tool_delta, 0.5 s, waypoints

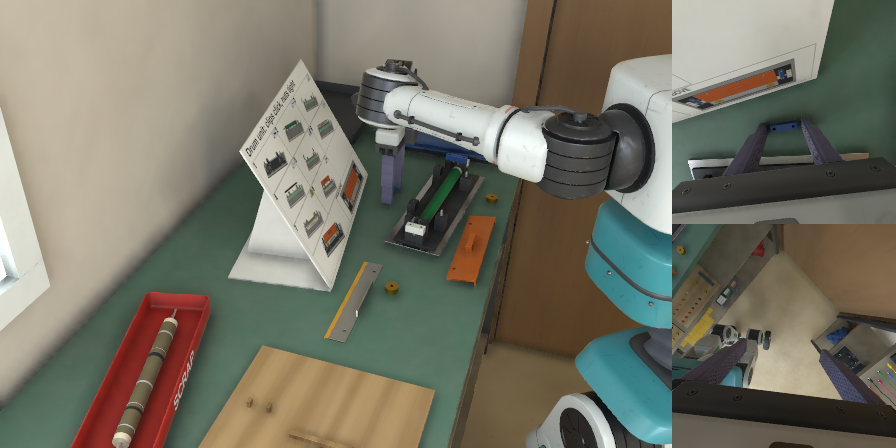R 788 461 1175, 0 100 0, 96 0 28, 128. L 126 767 1288, 0 100 0, 33 0 94, 60. Base. Camera 782, 0 55 83, 100 -1 0

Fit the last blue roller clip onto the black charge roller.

R500500500 L500500500500500500475 B500500500
